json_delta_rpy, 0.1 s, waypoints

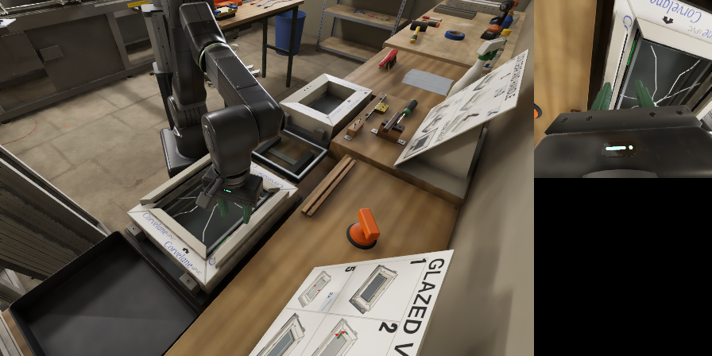R 614 14 975, 0 1 -100, -65 -76 -1, 42. Base. Camera 956 -68 1458, -63 28 -72, 38 93 4

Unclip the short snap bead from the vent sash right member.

{"arm": {"position": {"x": -5.7, "y": -17.3, "z": 0.3}, "rotation": {"roll": -0.5, "pitch": 0.1, "yaw": 9.5}}, "base": {"forward": 0.8, "left": 0.1, "turn_left": 0.0}}
